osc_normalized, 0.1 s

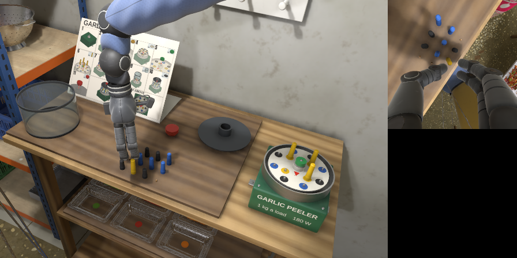R 492 -110 110, -2 -19 -98, -60 -78 16, 22, tips 0 -23 176, 15 22 178, -15 21 178. Camera 114 -702 752, 57 53 -63, 72 -69 7

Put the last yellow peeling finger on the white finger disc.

[-0.002, 0.006, -0.031, 0.000, 0.000, 0.000, 0.72, 0.000, 0.000, 0.000, 0.000, 0.000, 0.000, 0.000, 0.000, 0.000]
